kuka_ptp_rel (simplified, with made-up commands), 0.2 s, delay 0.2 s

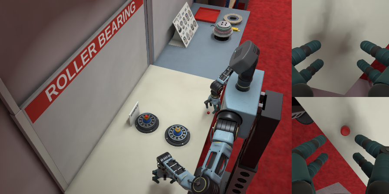R joints -25 79 -36 132 33 -58 93, 193 -289 50, 1 -1 -100, 84 -54 1, 47, tips 18 -31 131, 19 32 131, -19 31 131, -19 -31 131. L joints -7 78 -30 117 60 -64 58, 314 370 83, 1 0 -100, -93 -37 -1, 59, tips 19 38 120, 19 -38 120, -19 -38 120, -19 38 120. Torso joints 882. Base. Camera 72 1010 1499, 31 -62 -72, -92 -40 -5

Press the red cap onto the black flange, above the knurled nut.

R: PTP_REL {A1 0.04, A2 -0.14, A3 -0.03, A4 0.09, A5 -0.11, A6 -0.23, A7 0.04}
R: GRIP(46.7)
L: PTP_REL {A1 -0.07, A2 0.08, A3 0.01, A4 -0.11, A5 0.12, A6 0.18, A7 -0.13}
L: GRIP(59.8)
SET_base({forward 0.3, left -0.4, turn_left 0.00})
